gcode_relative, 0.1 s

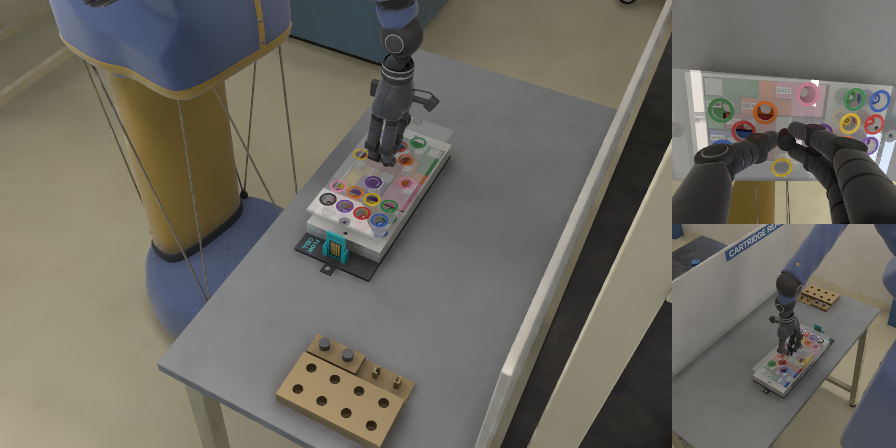R 589 -6 958, 1 -6 -100, 20 -98 6, 10, tips 0 -18 176, 15 14 178, -15 16 178. Base. Camera 1200 -902 1916, -43 52 -74, 76 65 1

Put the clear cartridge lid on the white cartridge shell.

G91 G1 X0.0 Y0.0 Z0.0 A0.0 B0.0 C0.0 S0.0
